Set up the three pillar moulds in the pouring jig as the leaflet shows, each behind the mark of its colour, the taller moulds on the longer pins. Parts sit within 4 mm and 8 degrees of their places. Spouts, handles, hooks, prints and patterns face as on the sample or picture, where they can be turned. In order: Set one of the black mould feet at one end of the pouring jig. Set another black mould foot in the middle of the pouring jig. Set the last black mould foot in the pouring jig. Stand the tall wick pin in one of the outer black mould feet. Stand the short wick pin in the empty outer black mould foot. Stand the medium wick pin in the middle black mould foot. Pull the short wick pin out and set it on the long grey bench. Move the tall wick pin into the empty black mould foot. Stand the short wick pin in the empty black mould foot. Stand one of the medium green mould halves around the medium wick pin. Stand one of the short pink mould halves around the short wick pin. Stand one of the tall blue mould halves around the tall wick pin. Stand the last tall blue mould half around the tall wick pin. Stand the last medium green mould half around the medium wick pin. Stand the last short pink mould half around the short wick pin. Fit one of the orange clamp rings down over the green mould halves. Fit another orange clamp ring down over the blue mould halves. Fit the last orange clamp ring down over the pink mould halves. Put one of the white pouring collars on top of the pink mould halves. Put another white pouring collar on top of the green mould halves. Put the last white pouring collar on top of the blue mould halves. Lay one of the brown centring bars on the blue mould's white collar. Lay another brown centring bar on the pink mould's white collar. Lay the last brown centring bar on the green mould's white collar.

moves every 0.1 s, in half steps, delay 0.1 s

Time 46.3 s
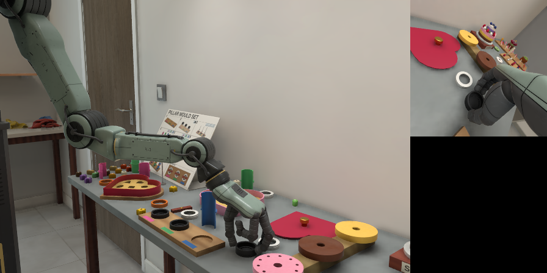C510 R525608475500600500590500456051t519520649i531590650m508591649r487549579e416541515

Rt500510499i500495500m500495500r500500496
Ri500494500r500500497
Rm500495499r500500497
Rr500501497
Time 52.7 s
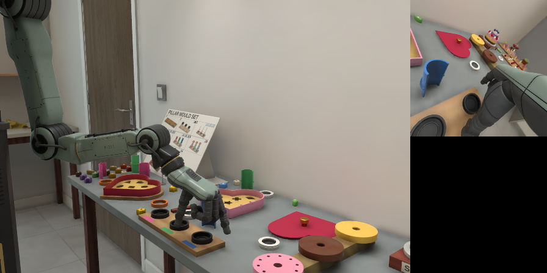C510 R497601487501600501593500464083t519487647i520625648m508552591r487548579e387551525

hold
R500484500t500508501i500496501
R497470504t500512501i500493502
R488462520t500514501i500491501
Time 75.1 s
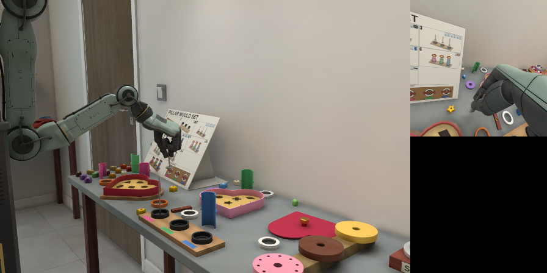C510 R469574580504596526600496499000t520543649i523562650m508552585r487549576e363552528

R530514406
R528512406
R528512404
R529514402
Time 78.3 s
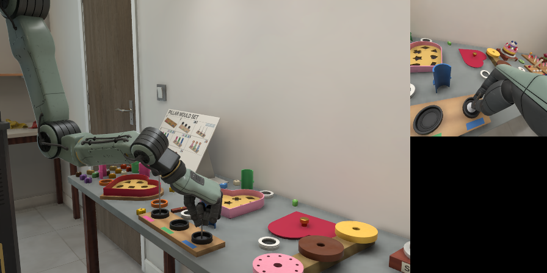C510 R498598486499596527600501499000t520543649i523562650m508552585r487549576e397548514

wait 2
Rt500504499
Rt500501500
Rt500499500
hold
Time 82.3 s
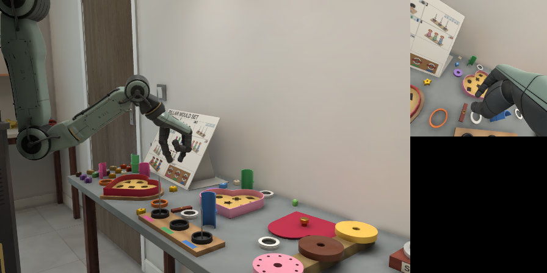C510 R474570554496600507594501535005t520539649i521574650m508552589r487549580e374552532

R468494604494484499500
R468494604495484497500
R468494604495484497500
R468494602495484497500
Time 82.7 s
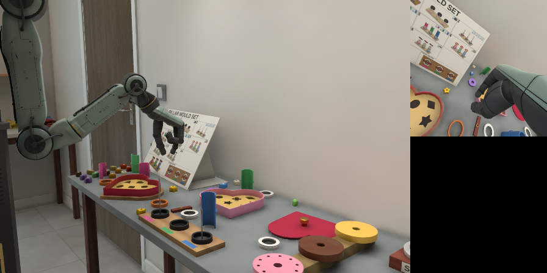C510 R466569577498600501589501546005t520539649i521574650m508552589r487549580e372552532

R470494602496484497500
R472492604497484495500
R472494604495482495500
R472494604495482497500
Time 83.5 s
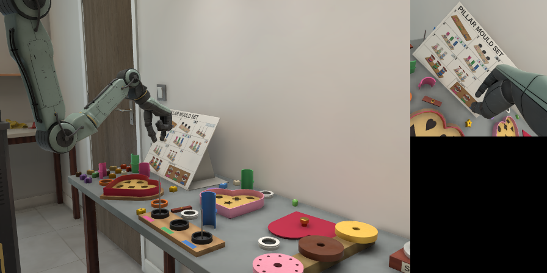C510 R453566623507599491575501566005t520539649i521574650m508552589r487549580e383551545

R474494603497484495500
R476492605497484495500
R476492605495484495500
R476492603495484493500
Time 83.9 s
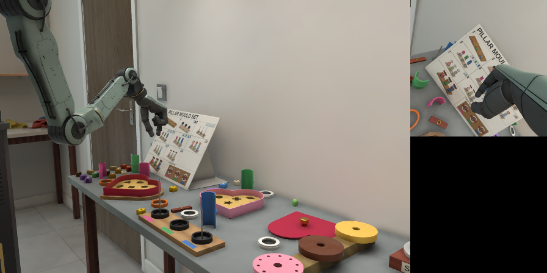C510 R446564646512599488566501575005t520539649i521574650m508552589r487549580e387548559

R478494604497484493500
R478494604497484493500
R478492604497484493500
R480492604497484493500
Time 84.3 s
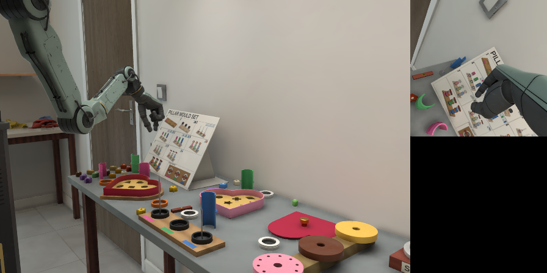C510 R441563670519597486557501582005t520539649i521574650m508552589r487549580e389541575

R480492604499482494500
R480494602499482494500
R481498598499484494500
R484516585499486494500
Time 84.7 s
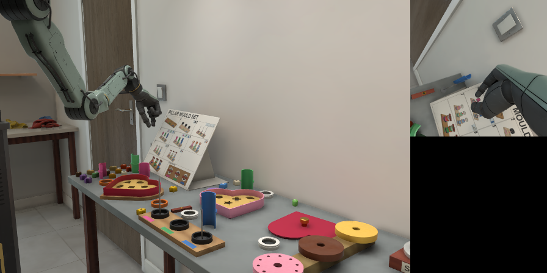C510 R436561693525596485546501589005t520539649i521574650m508552589r487549580e389531591

R488538565499488494500
R495564544501490494500
R497576526501490496500
R500566510
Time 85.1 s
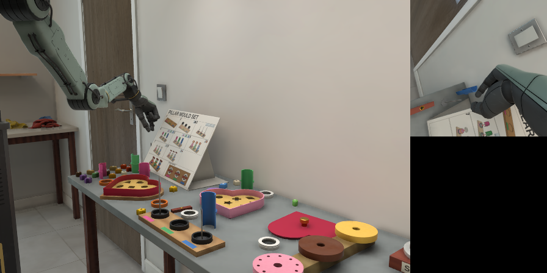C510 R433571706531594486538502593005t520539649i521574650m508552589r487549580e389524601

R504546503
R504526499
hold
hold
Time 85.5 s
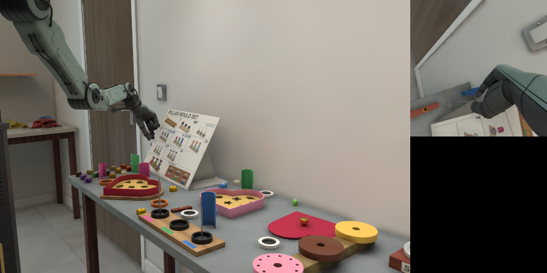C510 R433580707531594487536501593005t520539649i521574650m508552589r487549580e388523601

hold
R502516498502498498500
R504536499
R502554498
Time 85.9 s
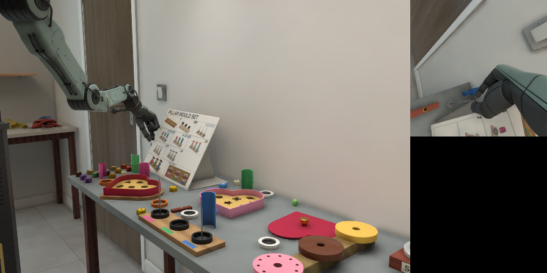C510 R434582707532594488536500593005t520539649i521574650m508552589r487549580e388524601

R502560500
R500562500
R500556500
R498544500
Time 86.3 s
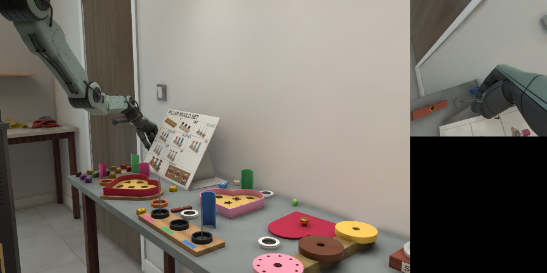C510 R434596707532594488536500593005t520539649i521574650m508552589r487549580e389522602

R498530500
R498514500
R500504500
R500500500
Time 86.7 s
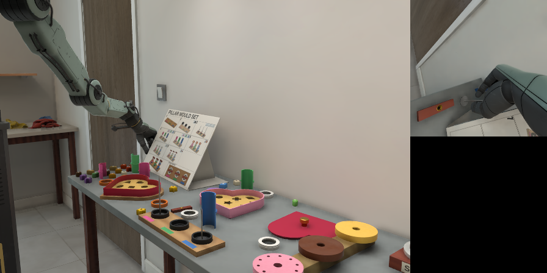C510 R434601707532594488536500593005t520539649i521574650m508552589r487549580e389520604

hold
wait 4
R502500498
hold
R500500500
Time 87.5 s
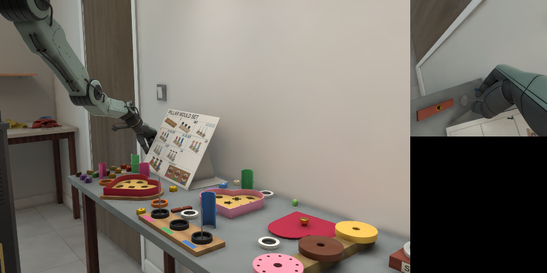C510 R434601707532594488536500593005t520539649i521574650m508552589r487549580e390520604

hold
R498498502
R497498504
R497500504500500502500
hold
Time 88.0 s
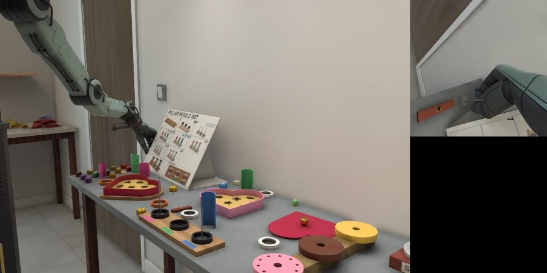C510 R433601707532594488536500593005t520539649i521574650m508552589r487549580e389520605

hold
hold
R498498502
R497498504500500498500
R498500502
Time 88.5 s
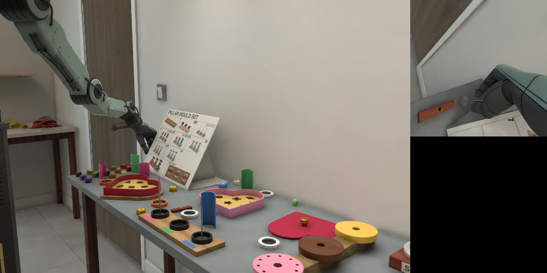C510 R433601708531594488536500593005t520539649i521574650m508552589r487549580e390519605

hold
hold
hold
R500500502
hold
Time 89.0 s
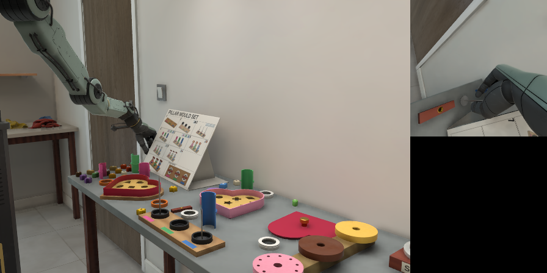C510 R433601708532594488536500593005t520539649i521574650m508552589r487549580e389519605

R498498502
hold
R500500500
hold
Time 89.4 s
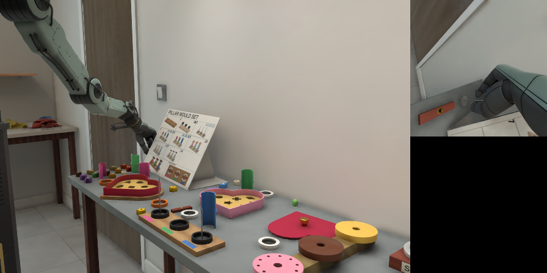C510 R433601708532594488536500593005t520539649i521574650m508552589r487549580e389519606

hold
Rt500501500i501497500
Rt500505500i501494500
hold
Rt500505500i501494500
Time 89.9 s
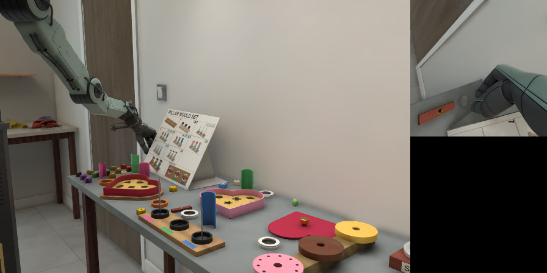C510 R433601708532594488536500593003t520540649i522571651m508552589r487549580e389518606

Rt500505500i501494500
Rt500505500i501494500
Rt500505500
Rt500501499i500497499
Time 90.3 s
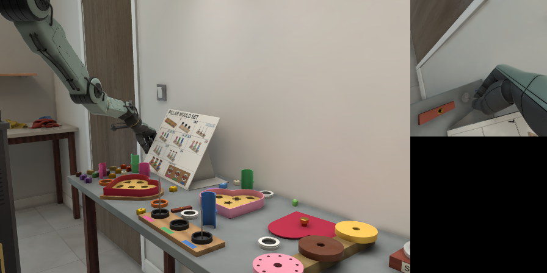C510 R433601708532594488536500593000t520546649i523565651m508552589r487549580e389518606

Rt500503499i500497499m500500498r500500499
Rm500500497r500500497
Rm500500497
R500496500t500506499i500497499m500500497r500500497
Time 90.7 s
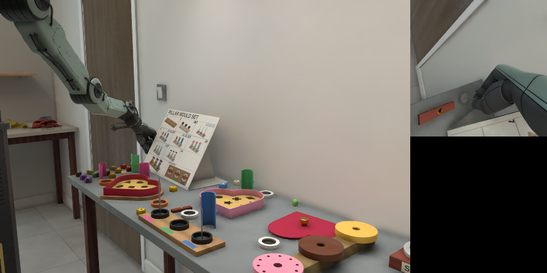C510 R433601708532594488536500593000t520545649i523561650m508553588r487549578e389518606

R500480500
R500458500
R500432500t500506498i500497499
R500412498
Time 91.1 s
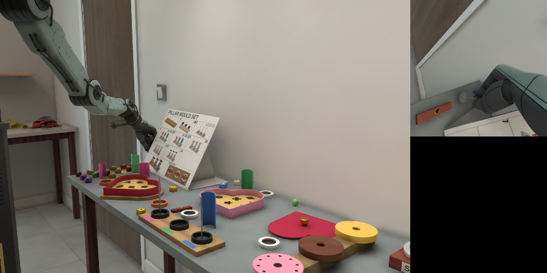C510 R433596708532594488536500593000t520545650i523561650m508553585r487549576e389521604

R500398500
R500394498
R502394490
R503400478498502502500
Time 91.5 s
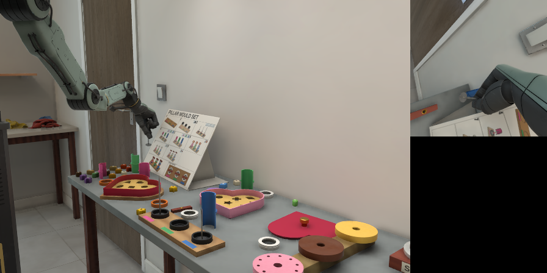C510 R433575708532594489535499594000t519546649i523561650m508553585r487549576e388524601

R505416456
R507432438
R509450420
R510462406
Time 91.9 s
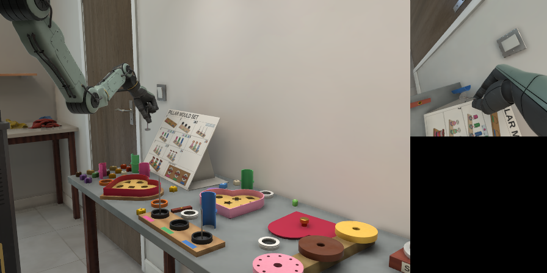C510 R434556699532594488536499593000t519546649i523561650m508553585r487549576e389527596

R510476396
R511486392
R511494392
R513500392
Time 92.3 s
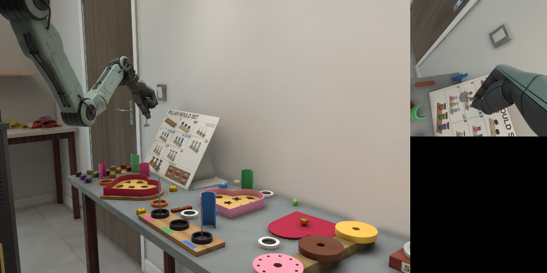C510 R436550677532594489536499593000t519546649i523561650m508553585r487549576e388537582

R514504393
R514506393
R514508393
R516512393
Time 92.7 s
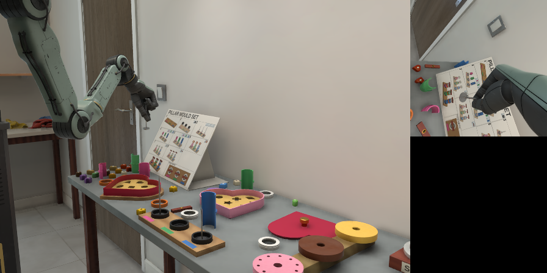C510 R439550653532594489536499593000t519546649i523561650m508553585r487549576e387545566

R520516394
R522516394
R522518394
R524520397
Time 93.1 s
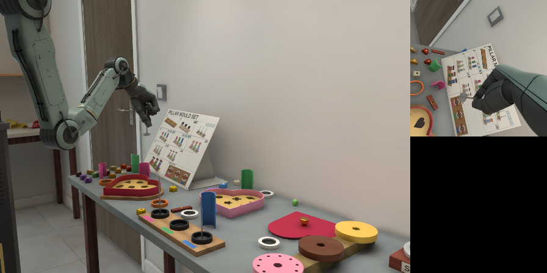C510 R443553629531594488536499593000t519546649i523561650m508553585r487549576e383550549

R524522397
R524522397
R525522401
R527524403
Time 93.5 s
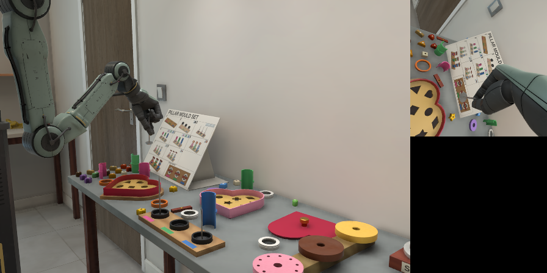C510 R449557606531594488536500593000t519546649i523561650m508553585r487549576e375552535

R528524406
R528524408
R525526409
R527526410
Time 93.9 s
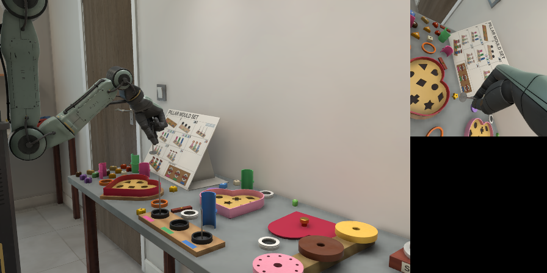C510 R456562585531594488536500593000t519546649i523561650m508553585r487549576e366552529

R529526410
R529528410
R527528410
R530528408
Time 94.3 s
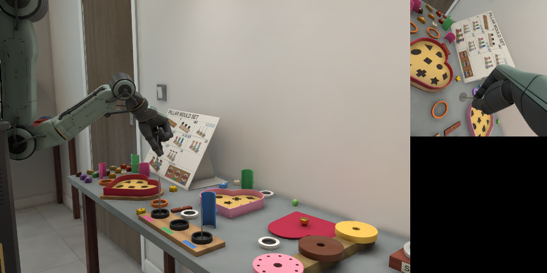C510 R462568565532594488536499593000t519546649i523561650m508553585r487549576e362552530

R530530404
R531532402
R533530403
R533530403
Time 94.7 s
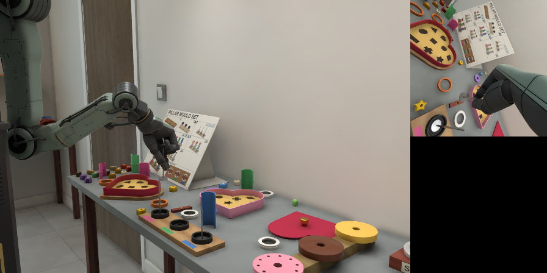C510 R469575543532594489536499593000t519546649i523561650m508553585r487549576e366552533

R533530403
R530530404
R529528410
R524530427
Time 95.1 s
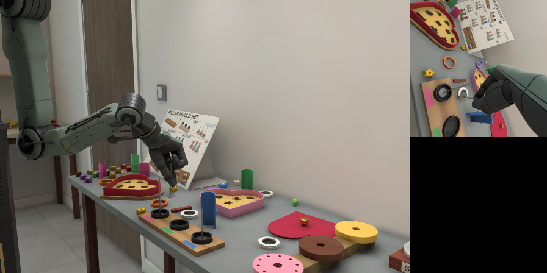C510 R476582521532594488536499593000t519546649i523561650m508553585r487549576e376552530

R517536448
R510538473
R504534491
R500520498
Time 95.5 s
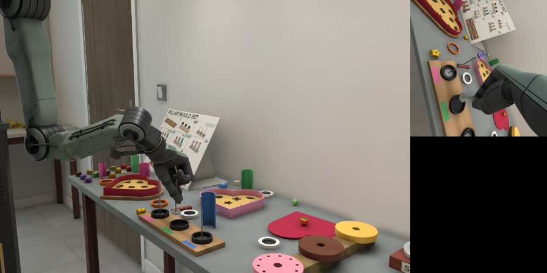C510 R481590509531594488536500593000t519546649i523561650m508553585r487549576e382552526

R498506500500500500500
hold
hold
R502500500496500499500
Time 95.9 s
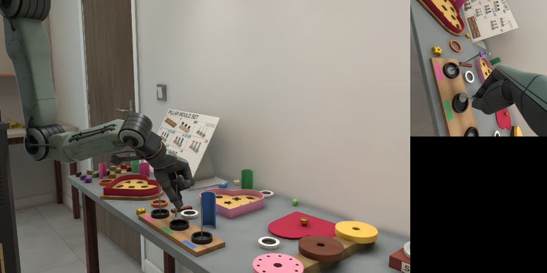C510 R481593509531594488536500593000t519546649i523561650m508553585r487549576e382552526

R504500501492500498500
R504500503492500498500
R502500502492500498500
R502500500492500498500
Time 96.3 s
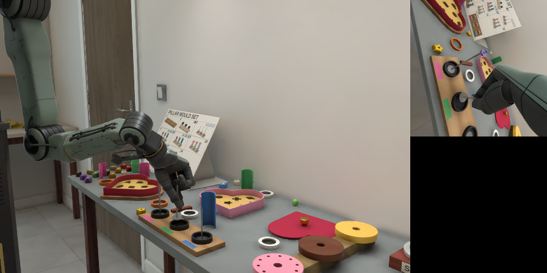C510 R481593509532593484536503593000t519546649i523561650m508553585r487549576e381552527

R502500498492500498500
R502502500492500500500
R502502500492500500500
R504502501490500498500
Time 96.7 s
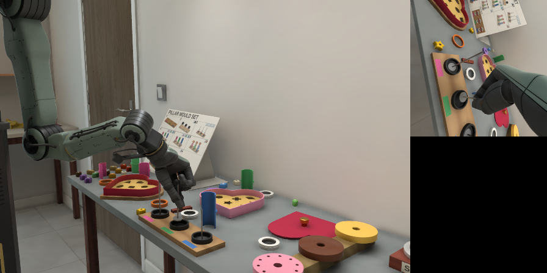C510 R482593509533592478536509593000t519546649i523561650m508553585r487549576e380552527

R504502501490500498500
R502500500492500498500
R502500500494500499500
hold
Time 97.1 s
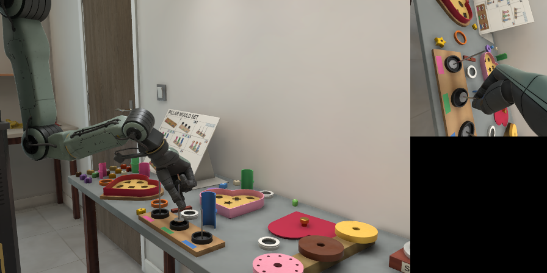C510 R483593508534590472536515592000t519546649i523561650m508553585r487549576e379552528

hold
hold
R498510500498500498500
R496520501499500496500
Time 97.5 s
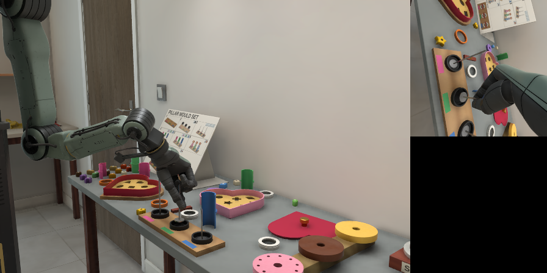C510 R483593508535589471536516592000t519546649i523561650m508553585r487549576e379552529

R496518501
R498512500
R500512500
R500510500
